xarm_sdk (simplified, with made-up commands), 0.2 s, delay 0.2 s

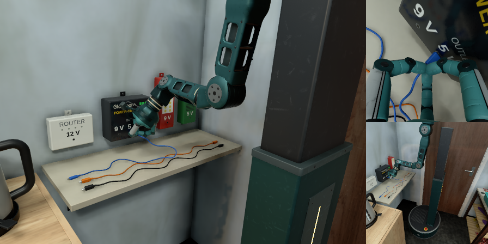R 501 79 88, 60 4 -80, 38 -89 24, 0, tips 0 -9 137, 5 3 135, -8 5 137. Base. Camera -363 542 433, 75 -60 -29, -62 -79 5
arm.set_servo_cartesian([501.3, 79.0, 87.7, 163.1, -33.8, 32.5])
arm.set_gripper_position(0)
arm.move_thumb(0.0, -8.8, 136.8)
arm.move_index(5.3, 3.1, 135.2)
arm.move_middle(-8.4, 4.9, 137.1)
base.move(0.0, 0.0, 0.0)

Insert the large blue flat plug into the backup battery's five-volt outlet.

arm.set_servo_cartesian([519.1, 79.7, 87.7, 162.9, -34.0, 32.5])
arm.set_gripper_position(75)
arm.move_thumb(0.0, 10.2, 120.8)
arm.move_index(-15.7, -8.9, 114.1)
arm.move_middle(14.6, -8.2, 113.0)
base.move(-0.2, 0.0, 0.0)
